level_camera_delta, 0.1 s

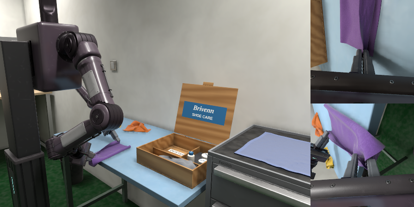R -327 506 1051, 26 58 77, -18 82 -55, 18. L -231 497 1259, 57 69 -44, -55 72 42, 2. Base. Camera 523, 0 21 98, 100 0 0

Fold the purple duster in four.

R499505497500500500482 L500500500500500500498 B500500500
